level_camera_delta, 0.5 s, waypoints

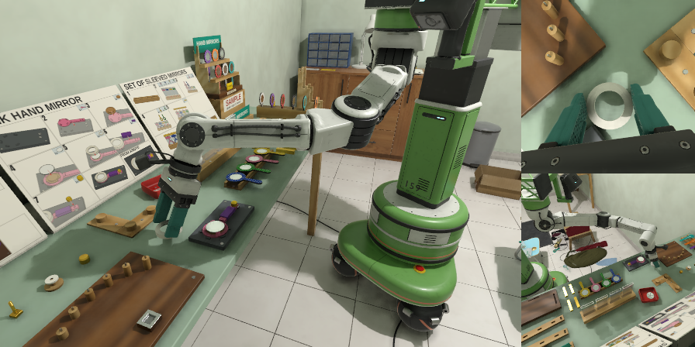R -218 410 551, -35 89 -28, -62 0 79, 57. Camera 456, -1 46 89, 100 1 0

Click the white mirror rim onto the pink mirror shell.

R521487504500500500489
